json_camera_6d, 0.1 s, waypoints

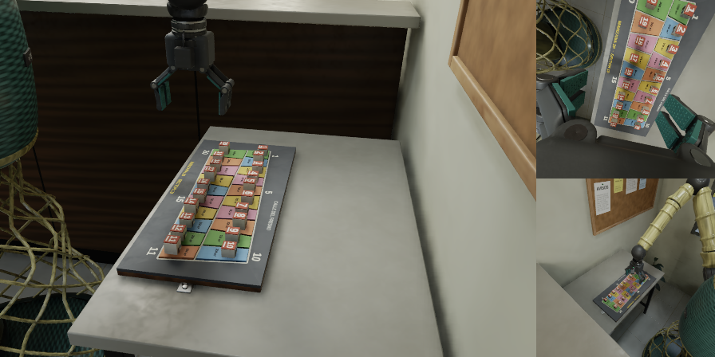R -147 -140 927, -2 87 49, 99 9 -12, 112. Base. Camera 541, 1 -87 -49
{"arm": {"position": [-0.147, -0.140, 0.927], "rotation": [0.154, -0.481, 0.863, 0.988, 0.091, -0.125], "gripper": 0.112}, "base": [0.000, 0.000, 0.000]}

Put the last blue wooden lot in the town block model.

{"done": true}
